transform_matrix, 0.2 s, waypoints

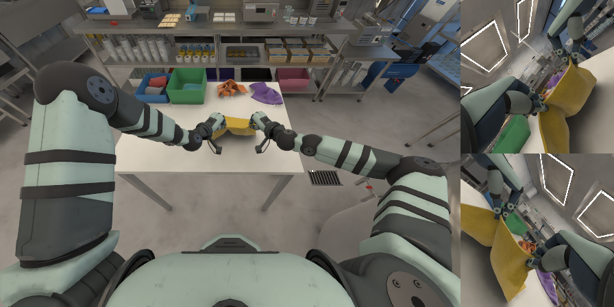R 597 -89 934, 52 28 -81, 71 38 59, 0, tips 12 30 106, 14 41 105, 3 40 106, -11 38 102. L 594 29 930, 52 -28 -81, -71 39 -59, 0, tips 13 -33 106, 17 -43 106, 2 -42 107, -11 -38 102. Base. Head 0 56. Camera 126 -1 1412, 56 0 -83, 0 -100 0
right matrix: -0.472 0.711 0.521 0.597 0.881 0.378 0.283 -0.089 0.004 0.593 -0.805 0.934; gripper: 0.000; thumb: 0.012 0.030 0.106; index: 0.014 0.041 0.105; middle: 0.003 0.040 0.106; ring: -0.011 0.038 0.102
left matrix: -0.478 -0.711 0.516 0.594 -0.878 0.389 -0.278 0.029 -0.003 -0.586 -0.811 0.930; gripper: 0.000; thumb: 0.013 -0.033 0.106; index: 0.017 -0.043 0.106; middle: 0.002 -0.042 0.107; ring: -0.011 -0.038 0.102
base: 0.000 0.000 0.000
head: 0.000 0.978

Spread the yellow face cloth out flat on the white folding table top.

right matrix: -0.472 0.706 0.527 0.568 0.881 0.372 0.290 -0.093 0.009 0.602 -0.798 0.910; thumb: 0.015 0.052 0.097; index: 0.017 0.030 0.100; middle: 0.004 0.033 0.103; ring: -0.011 0.039 0.102
left matrix: -0.478 -0.712 0.515 0.565 -0.878 0.384 -0.284 0.025 0.004 -0.588 -0.809 0.907; thumb: 0.015 -0.057 0.097; index: 0.017 -0.032 0.101; middle: 0.004 -0.033 0.102
